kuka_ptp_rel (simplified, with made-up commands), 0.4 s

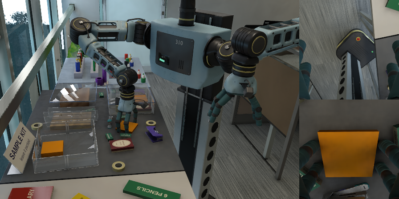R joints 97 33 -127 135 69 -63 78, 268 -101 814, 0 0 -100, 88 47 0, 78, tips 19 -47 131, 19 47 131, -19 48 131, -19 -48 131. L joints 45 130 -33 135 -58 83 -30, 272 391 1063, 0 0 -100, 67 -74 0, 112, tips 19 66 131, 19 -66 131, -19 -66 131, -19 66 131. Torso joints 683. Base. Camera 964 740 1451, -64 -65 -42, -73 69 4

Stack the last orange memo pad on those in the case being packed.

R: GRIP(58.7)
R: SET_thumb({thumb_x 0.0, thumb_y 2.3, thumb_z 0.5})
R: SET_index({index_x 0.0, index_y -2.3, index_z 0.0})
R: SET_middle({middle_x 0.0, middle_y -4.5, middle_z 0.0})
R: SET_ring({ring_x 0.0, ring_y 2.8, ring_z -0.1})
